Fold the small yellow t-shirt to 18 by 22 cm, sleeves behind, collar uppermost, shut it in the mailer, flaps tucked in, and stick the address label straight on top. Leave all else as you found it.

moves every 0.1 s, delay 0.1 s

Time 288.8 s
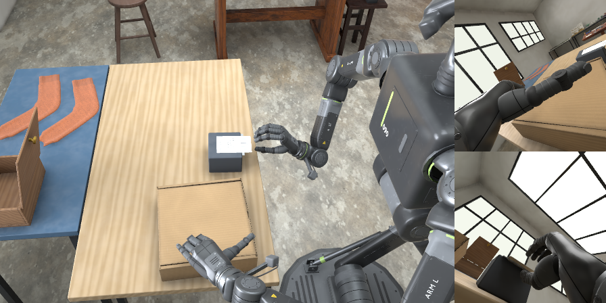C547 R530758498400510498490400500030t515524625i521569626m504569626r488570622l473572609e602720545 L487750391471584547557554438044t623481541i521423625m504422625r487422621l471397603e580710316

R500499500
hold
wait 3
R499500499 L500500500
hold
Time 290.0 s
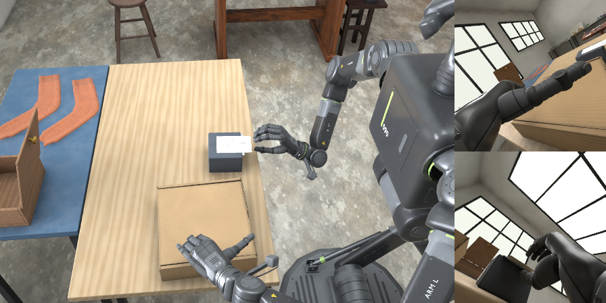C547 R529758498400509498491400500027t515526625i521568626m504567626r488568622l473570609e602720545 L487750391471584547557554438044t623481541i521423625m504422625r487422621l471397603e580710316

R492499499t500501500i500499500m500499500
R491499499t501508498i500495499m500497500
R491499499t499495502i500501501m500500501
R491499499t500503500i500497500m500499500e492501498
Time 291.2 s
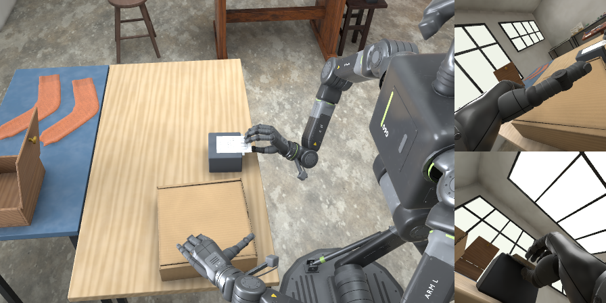C547 R522757498400508498492400501020t515529624i521564625m504564626r488565621l473567609e598721543 L487750391471584547557554438044t623481541i521423625m504422625r487422621l471397603e580710316

Rt500505500i500495500m500494500r500495500l500495500
hold
Ri500494499m500494499r500495500l500495500
Rt500504500i500494499m500494499r500495500l500494500
Ri500495500m500494500r500495500l500494500
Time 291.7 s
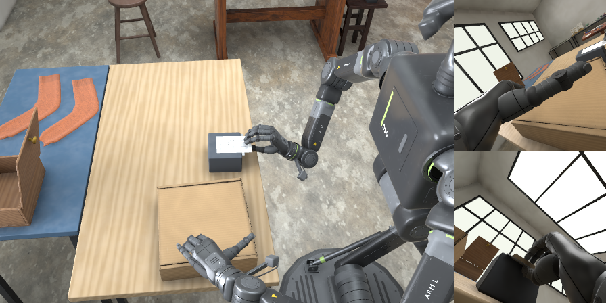C547 R522757498400508498492400500009t515534624i521558625m504558625r488559622l472561609e598721543 L487750391471584547557554438044t623481541i521423625m504422625r487422621l471397603e580710316

Rt500504500r500495500l500494500
Rt500504500i500496500m500496500r500495500l500495500
Rt500504500i500496500m500500499r500496500
Rt500504500m500500499r500497500
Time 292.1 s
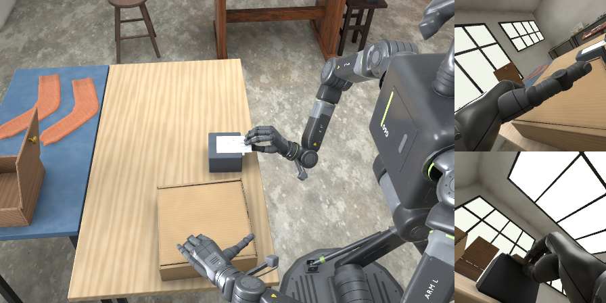C547 R522757498400508498492400500000t515539624i521553626m504553626r488553622l472554610e598721543 L487750391471584547557554438044t623481541i521423625m504422625r487422621l471397603e580710316

Rt500502499i500499499m500498499r500499500l500497500
R500500500t500507497i499496498m500496499r500498499l500496500
Rt501512495i499493497m500495498r500497499
Rt501514495i499492497
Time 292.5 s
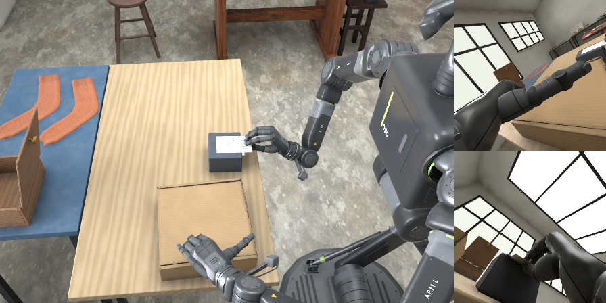C547 R522757498400508498492400500000t515540624i521553625m504553625r487553622l472550610e598721543 L487750391471584547557554438044t623481541i521423625m504422625r487422621l471397603e580710316

Rr501497499
R501499500r501496498
R501498500m501495498
R501496500
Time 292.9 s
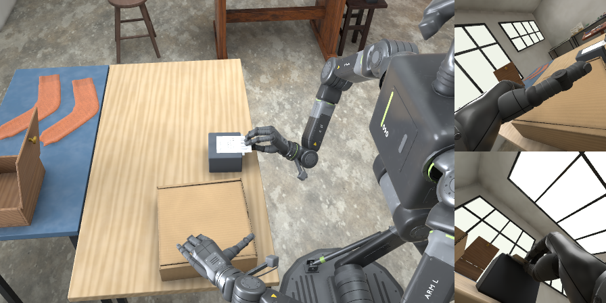C547 R522757498400508498492400500000t515541624i520552625m504552625r487552622l472549610e598721543 L487750391471584547557554438044t623481541i521423625m504422625r487422621l471397603e580710316

R502494500r500497499
R503493500 L500499500
R503493500
R502493500
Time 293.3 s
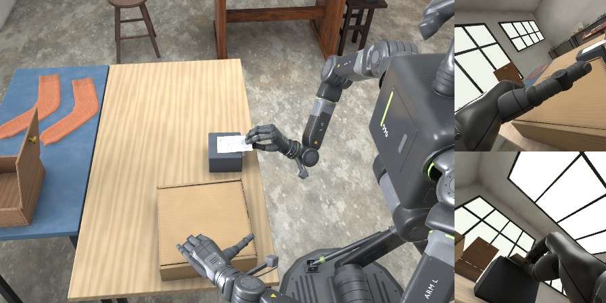C547 R522755498400509498491400500000t515541624i520552625m504552625r487550621l472549610e599719545 L487750391471584547557554438044t623481541i521423625m504422625r487422621l471397603e580710316

R501493500
R502494500
R502493500
R502493500
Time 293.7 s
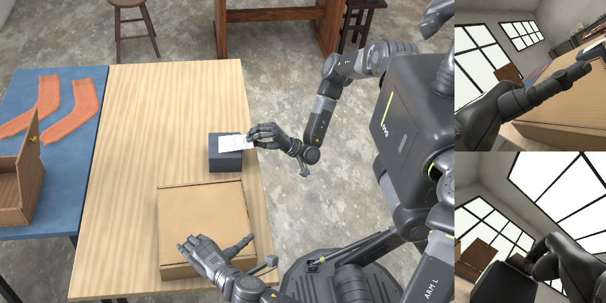C547 R523752498400509498491400500000t515541624i520552625m504552625r487549621l472549610e599718546 L487750391471584547557554438044t623481541i521423625m504422625r487422621l471397603e580710316

R501493500
R501494500
R501495500
R501496499
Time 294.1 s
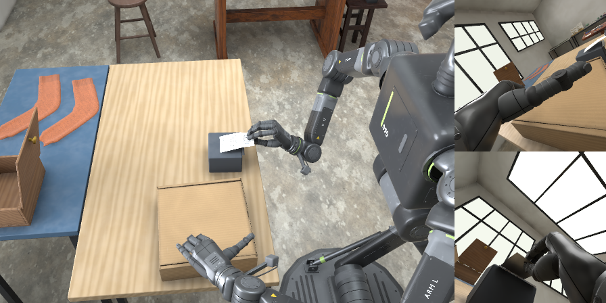C547 R524750498400509498491400500000t515541624i520552625m504552625r487549621l472549610e599716547 L487750391471584547557554438044t623481541i521423625m504422625r487422621l471397603e580710316

hold
R500499500
hold
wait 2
R501497500
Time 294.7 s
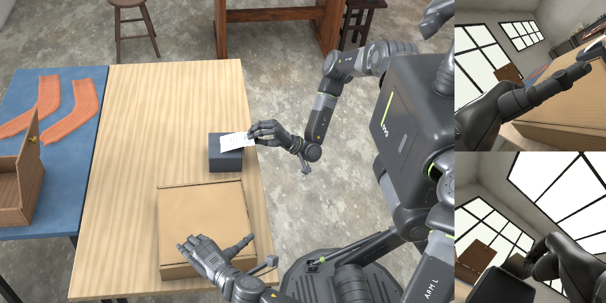C547 R524750498400508498492400500000t515541624i520552625m504552625r487549621l472549609e599716547 L487750391471584547557554438044t623481541i521423625m504422625r487422621l471397603e580710316

R501494499
R502491499
R502489499
R502488498
